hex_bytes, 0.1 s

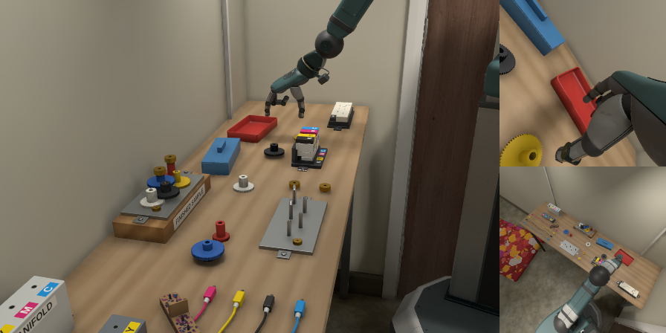R 87 425 1362, -1 98 20, -99 -4 15, 56, tips 15 -1 124, 15 95 125, 6 43 74. Base. Camera 499, -1 40 92, 100 3 0

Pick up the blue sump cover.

8F18BC7DF80185C7F76B3800800800800800800800800800800800800
